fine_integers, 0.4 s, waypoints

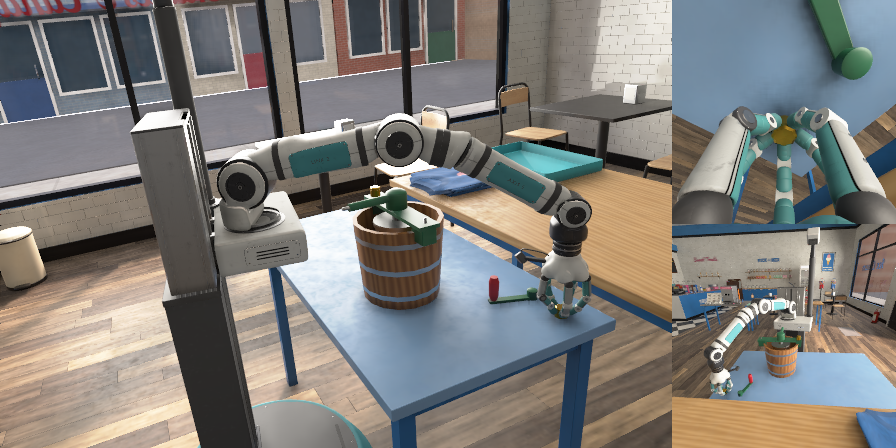R 734 -236 745, 0 1 -100, 99 -13 0, 22, tips 0 -18 146, 18 -5 146, 12 16 146, -11 15 146, -18 -6 146. Base. Camera 38 -1109 1412, 18 91 -37, 97 -23 -10
73429,-23617,74469,-23567,-20702,-53,2190,0,-1842,14604,1810,-527,14600,1188,1550,14604,-1089,1544,14570,-1843,-621,14580,0,0,0

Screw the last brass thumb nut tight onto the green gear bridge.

72656,-23267,78667,-22775,-21459,77,708,0,-655,14000,312,-109,13736,223,253,13721,-173,315,13705,-380,-69,13718,-2,-7,0
